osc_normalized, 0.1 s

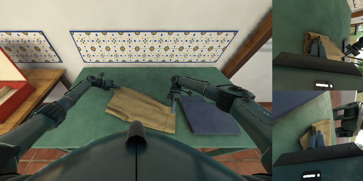R 411 -237 841, -74 15 -65, -64 12 76, 3. L 625 145 843, 30 -74 -61, -31 -68 67, 3. Base. Head 0 48. Camera 108 0 1380, 67 0 -74, 0 -100 0

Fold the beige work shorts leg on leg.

[0.013, -0.004, 0.003, -0.001, 0.006, -0.001, 0.98, 0.014, -0.002, 0.003, 0.000, 0.000, 0.000, 0.92, 0.000, 0.000, 0.000, 0.000, 0.000]
